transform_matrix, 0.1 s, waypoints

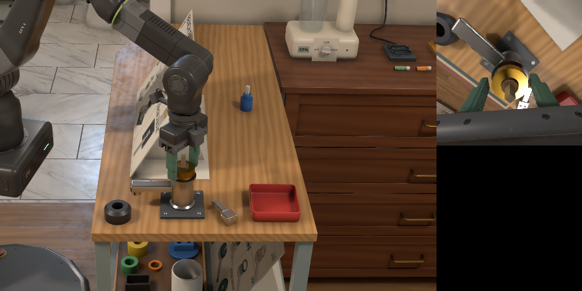R 589 -166 108, 0 0 -100, 48 88 0, 62. Base. Camera 834 -1473 1031, -11 83 -54, 99 16 5
matrix: -0.877 0.481 0.002 0.589 0.481 0.877 0.000 -0.166 -0.001 0.001 -1.000 0.108; gripper: 0.062
base: 0.000 0.000 0.000

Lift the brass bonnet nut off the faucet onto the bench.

matrix: -0.660 0.751 0.001 0.589 0.751 0.660 -0.002 -0.166 -0.002 -0.001 -1.000 0.108
